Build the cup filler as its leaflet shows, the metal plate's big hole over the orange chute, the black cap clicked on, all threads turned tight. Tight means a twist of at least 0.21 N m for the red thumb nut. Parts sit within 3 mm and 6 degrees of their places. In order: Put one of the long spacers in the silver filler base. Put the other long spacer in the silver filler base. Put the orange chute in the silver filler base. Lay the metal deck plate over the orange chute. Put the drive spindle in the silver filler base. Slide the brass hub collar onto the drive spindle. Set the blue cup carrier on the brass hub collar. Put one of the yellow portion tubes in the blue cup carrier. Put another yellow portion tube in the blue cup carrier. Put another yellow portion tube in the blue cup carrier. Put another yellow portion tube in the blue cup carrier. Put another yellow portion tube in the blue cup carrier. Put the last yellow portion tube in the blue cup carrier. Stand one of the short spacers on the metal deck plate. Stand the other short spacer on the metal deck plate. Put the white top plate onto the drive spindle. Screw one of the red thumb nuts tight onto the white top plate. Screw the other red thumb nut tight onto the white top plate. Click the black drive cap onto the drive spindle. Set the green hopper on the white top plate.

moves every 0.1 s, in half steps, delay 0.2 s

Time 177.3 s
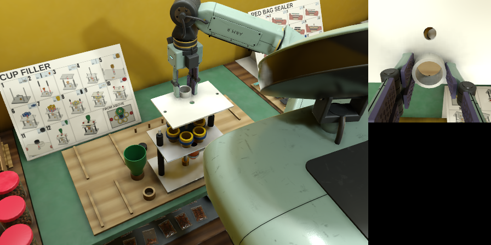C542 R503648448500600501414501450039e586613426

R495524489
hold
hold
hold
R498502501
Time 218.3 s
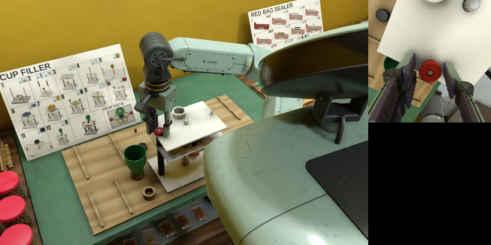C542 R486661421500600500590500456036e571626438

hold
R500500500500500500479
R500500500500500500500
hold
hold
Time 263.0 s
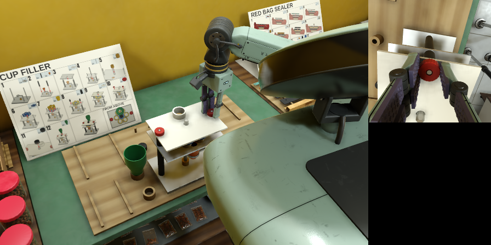C542 R525660443500600500563500422025e608621415

R501500502500612500500e500500500
R501500502500612500500e501502502
R501500502500612500500e500500500
R501500502500614500500e499506504
R501500502500612500500e498496499
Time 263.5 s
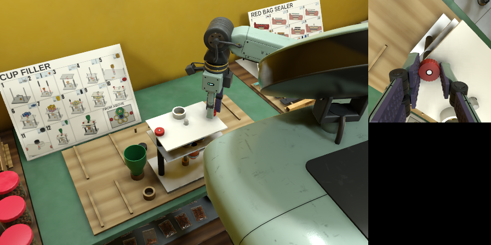C542 R525661443500600500466500406025e608617412

R501500502500614500500e499494496
R501500502502614499500e498500501
R502500501499612498500e499506504
R502500499500616500500e499502502
R501498498500618500500e500498500
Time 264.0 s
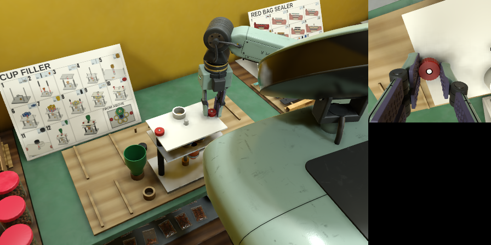C542 R524661443500600500401500488025e608617412

R499498498500620500500e501502502
R500500500500618500500e499494496
R502500501500616500500e500490492
R500500500500614500500e498478486
R498500501500608500500e498486492
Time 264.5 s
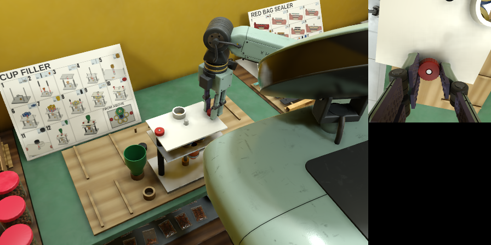C542 R525661443500600500439500579026e608617413

R498500501500572500500
hold
R500498500500508500500
hold
hold
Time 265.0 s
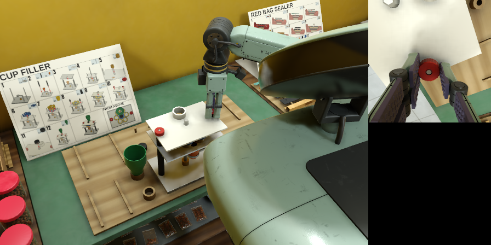C542 R525661443500600500495500600025e607615411

R500498500501502502510
hold
R500500500500500500500
hold
R500498500
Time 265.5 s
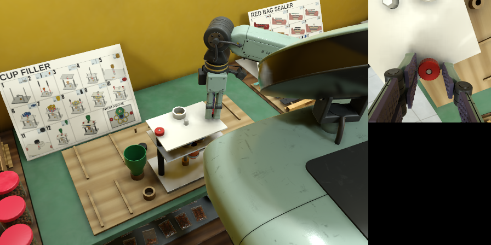C542 R525660443500600500496500600035e608615410

R500478500
R494456500
R468442505500492500500e466480518
R438446509500478500513
R410460513500458500500
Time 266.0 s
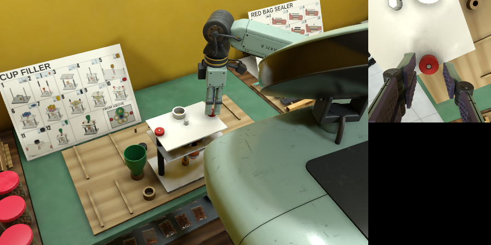C542 R524654443500600500495500600035e606612410

R394472515500440500500
R388484515500430500500
R384492516500422500500
R384506516501420502500e393526563
R390520516502424501500e397534556
